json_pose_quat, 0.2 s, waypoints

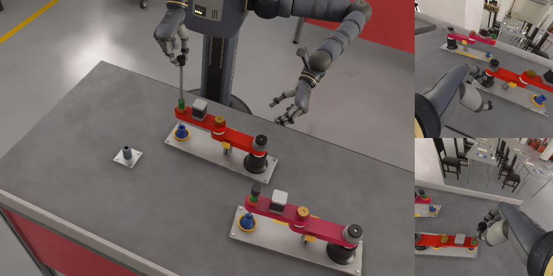R 612 89 350, 13 36 -92, 94 -34 0, 9, tips 15 30 124, 15 63 125, 7 45 63, -10 42 56, -22 41 51. L 502 385 141, 38 -66 -64, -87 -50 0, 56, tips 15 -11 124, 24 -82 126, 6 -82 125, -10 -40 66, -22 -40 59. Base. Camera 1445 437 1077, -62 -18 -77, -34 94 5
{"right": {"position": [0.612, 0.089, 0.350], "rotation": [0.113, -0.802, -0.565, -0.160], "gripper": 0.009, "thumb": [0.015, 0.030, 0.124], "index": [0.015, 0.063, 0.125], "middle": [0.007, 0.045, 0.063], "ring": [-0.010, 0.042, 0.056], "little": [-0.022, 0.041, 0.051]}, "left": {"position": [0.502, 0.385, 0.141], "rotation": [0.212, 0.785, -0.453, 0.365], "gripper": 0.056, "thumb": [0.015, -0.011, 0.124], "index": [0.024, -0.082, 0.126], "middle": [0.006, -0.082, 0.125], "ring": [-0.010, -0.040, 0.066], "little": [-0.022, -0.040, 0.059]}, "base": [0.000, 0.000, 0.000]}

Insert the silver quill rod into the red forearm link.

{"right": {"position": [0.612, 0.090, 0.344], "rotation": [0.113, -0.801, -0.565, -0.160], "gripper": 0.000, "thumb": [0.020, 0.067, 0.105], "index": [0.023, 0.027, 0.105], "ring": [-0.010, 0.042, 0.057], "little": [-0.021, 0.041, 0.051]}, "left": {"position": [0.501, 0.385, 0.141], "thumb": [0.016, -0.011, 0.124]}}
